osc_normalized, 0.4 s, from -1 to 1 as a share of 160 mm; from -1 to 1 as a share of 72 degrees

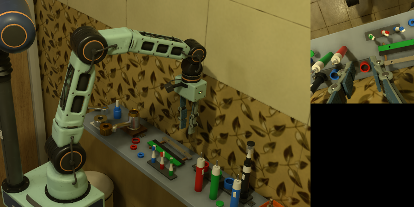R 433 -162 236, 0 0 -100, 11 99 0, 32. Base. Camera -740 -1078 1181, 64 58 -50, 69 -73 3

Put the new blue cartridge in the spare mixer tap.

[0.116, 0.570, -0.019, -0.003, 0.000, 0.000, 0.54, 0.000, 0.000, 0.000]
